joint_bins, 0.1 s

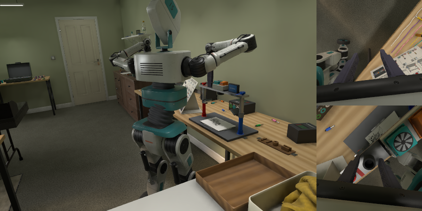R joints 116 40 -104 112 -71 85 -33, 401 -152 268, 0 0 -100, -98 -20 0, 54. L joints 111 77 -84 109 -77 113 -40, 369 402 335, 0 0 -100, 96 28 1, 63. Torso joints 381. Base. Camera -952 -764 576, 74 61 -29, 62 -78 -7

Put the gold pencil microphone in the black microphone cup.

131 128 131 125 132 133 127 107 125 126 127 126 122 124 120 91 128 128 128 128
